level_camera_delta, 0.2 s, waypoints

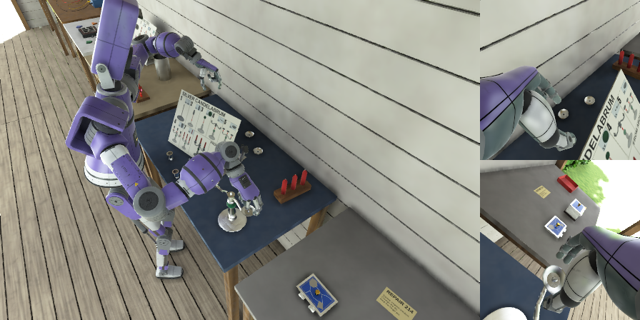R 26 831 628, -3 100 0, 66 2 -75, 66, tips 15 6 125, 24 88 126, 7 87 125, -10 40 66. L -142 702 1237, 7 94 -33, -99 1 -17, 37, tips 15 -11 124, 15 -82 125, 6 -44 74, -10 -40 66. Base. Camera 1035, -1 70 72, 100 1 0

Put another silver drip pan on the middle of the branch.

R511495541500494499500t500500500i500500500m500500500r500500499 L500500500t500500500i500500500m500500500r500499499 B500500500
